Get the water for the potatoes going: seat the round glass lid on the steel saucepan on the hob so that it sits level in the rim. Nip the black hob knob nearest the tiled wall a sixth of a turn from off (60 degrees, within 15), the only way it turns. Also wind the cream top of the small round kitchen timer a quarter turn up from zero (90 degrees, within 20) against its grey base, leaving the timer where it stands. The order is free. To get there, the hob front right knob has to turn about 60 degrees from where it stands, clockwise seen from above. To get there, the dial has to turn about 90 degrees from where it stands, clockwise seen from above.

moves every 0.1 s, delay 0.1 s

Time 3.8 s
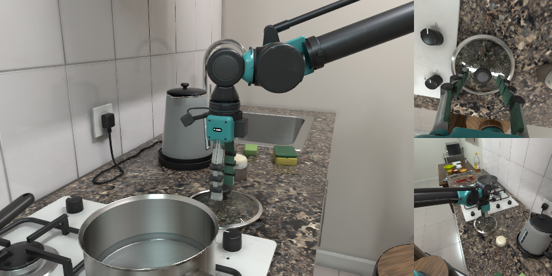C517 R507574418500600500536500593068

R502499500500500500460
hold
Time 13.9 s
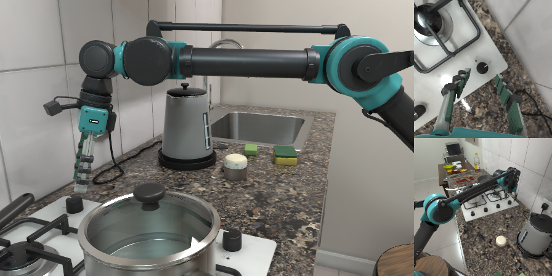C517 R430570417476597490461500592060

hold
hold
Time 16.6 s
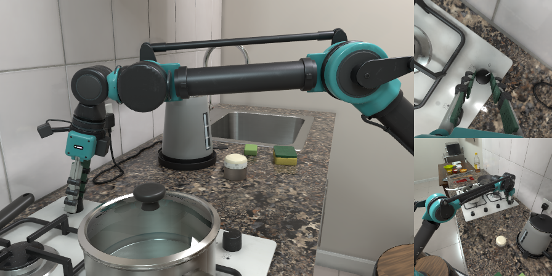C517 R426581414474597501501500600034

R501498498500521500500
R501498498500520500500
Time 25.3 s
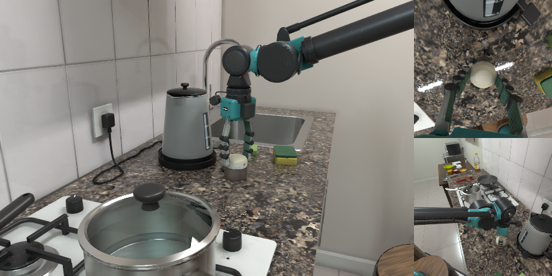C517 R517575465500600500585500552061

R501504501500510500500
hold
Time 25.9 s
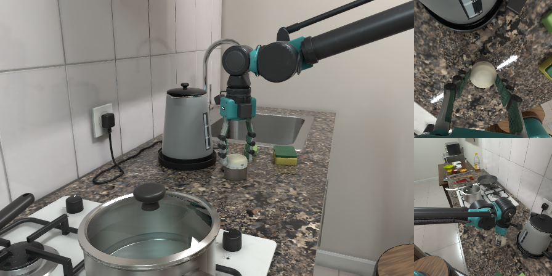C517 R517575465500600500592500538061

hold
hold
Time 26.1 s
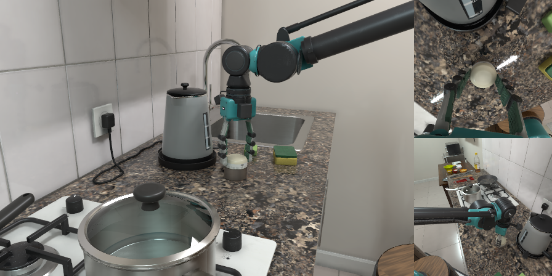C517 R517575465500600500592500538061

hold
hold
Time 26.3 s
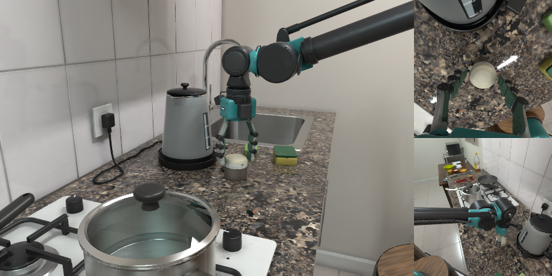C517 R517575465500600500592500538081

R501497499
R501490499
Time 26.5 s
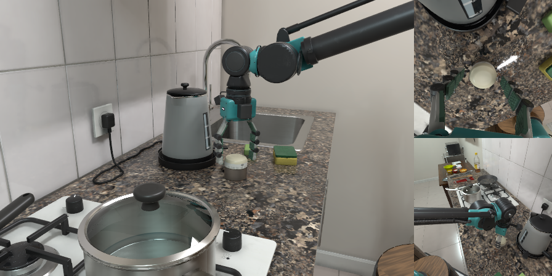C517 R517575465500600500592500538086

R502480499
R503469499
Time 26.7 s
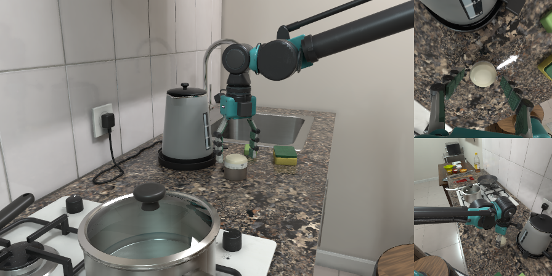C517 R517572465500600500592500538086

R505462499
R507461498
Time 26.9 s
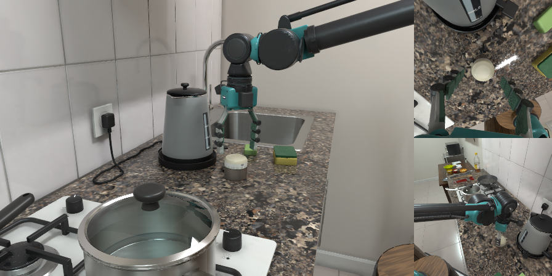C517 R518565465500600500592500538086

R510464496
R510471496
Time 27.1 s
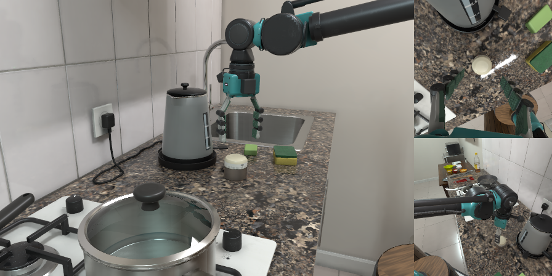C517 R519557464500600500592500538086

R509478497
R505487498
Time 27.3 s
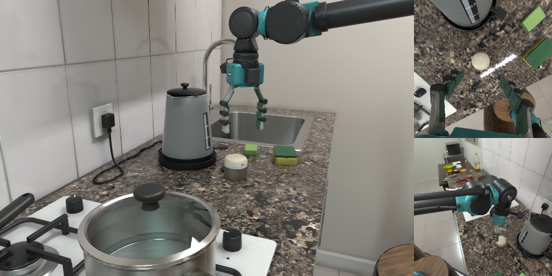C517 R522551463500600500592500538086

hold
hold
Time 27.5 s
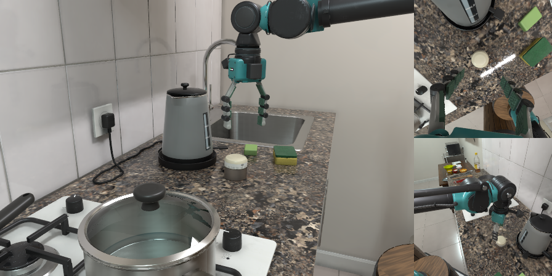C517 R522550463500600500592500538086

hold
hold
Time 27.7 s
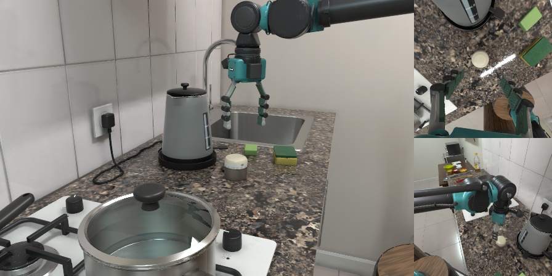C517 R522550463500600500592500538086

hold
hold
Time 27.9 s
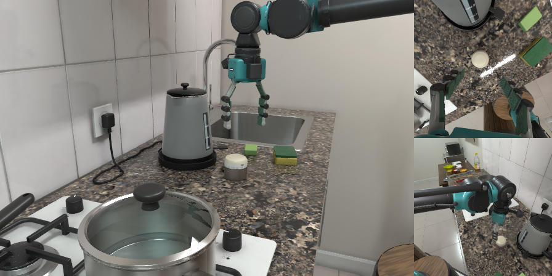C517 R522550463500600500592500538086

hold
hold
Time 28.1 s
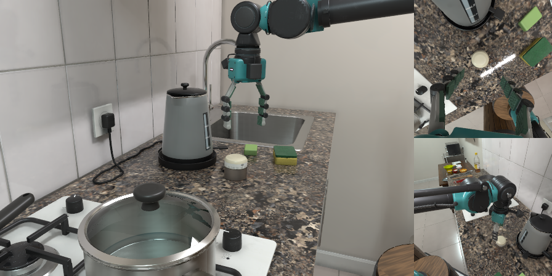C517 R522550463500600500592500538086

hold
hold
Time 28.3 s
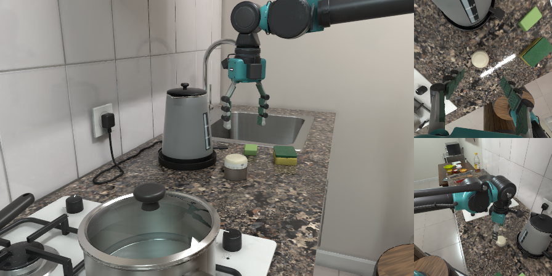C517 R522550463500600500592500538086

done
